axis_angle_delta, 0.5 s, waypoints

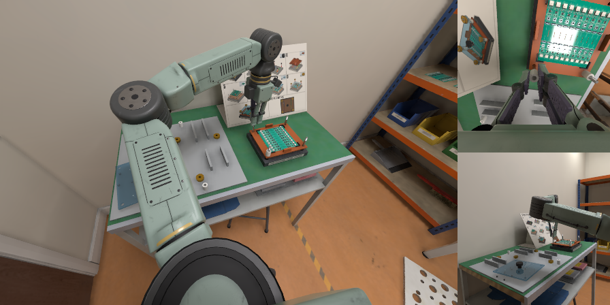R 733 -213 108, 0 0 -100, -96 -26 0, 14. Base. Camera 233 -15 504, 66 -13 -74, -19 -98 0

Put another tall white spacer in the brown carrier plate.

position: 0.0 0.0 -2.2; rotation: -0.72 0.70 -0.04 0.1; gripper: 1.1
